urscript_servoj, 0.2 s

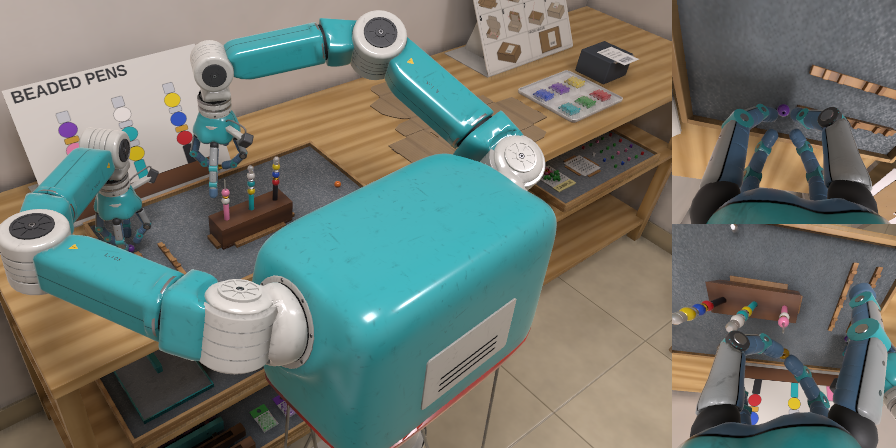R joints 121 20 -96 66 123 -82 16, 479 35 191, 0 -1 -100, 65 76 0, 7, tips 0 -10 111, 84 0 117, 0 10 111, -84 0 118. L joints 84 49 -74 81 -88 86 -74, 548 217 56, -1 -1 -100, -55 -84 2, 25, tips 0 19 123, 18 0 124, 0 -19 124, -18 0 123. Torso joints 338. Base. Camera -418 564 930, 56 -52 -65, -65 -76 6
servoj([2.1178, 0.3493, -1.6709, 1.1591, 2.1548, -1.4273, 0.2735]) # right
rq_move(240) # right
set_thumb([0.000, -0.010, 0.111]) # right
set_index([0.084, 0.000, 0.117]) # right
set_middle([0.000, 0.010, 0.111]) # right
set_ring([-0.084, 0.000, 0.118]) # right
servoj([1.4641, 0.8502, -1.2923, 1.4057, -1.5389, 1.4951, -1.3002]) # left
rq_move(205) # left
set_thumb([0.000, 0.019, 0.123]) # left
set_index([0.018, 0.000, 0.124]) # left
set_middle([0.000, -0.019, 0.124]) # left
set_ring([-0.018, 0.000, 0.123]) # left
set_torso([0.338])
set_base([0.000, 0.000, 0.0000])

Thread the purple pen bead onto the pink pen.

servoj([2.1168, 0.3487, -1.6686, 1.1617, 2.1552, -1.4239, 0.2792]) # right
rq_move(255) # right
set_thumb([0.000, -0.007, 0.109]) # right
set_index([0.083, 0.000, 0.118]) # right
set_middle([0.000, 0.005, 0.108]) # right
set_ring([-0.088, 0.000, 0.115]) # right
set_ring([-0.019, 0.000, 0.123]) # left
set_base([0.000, 0.000, -0.0003])
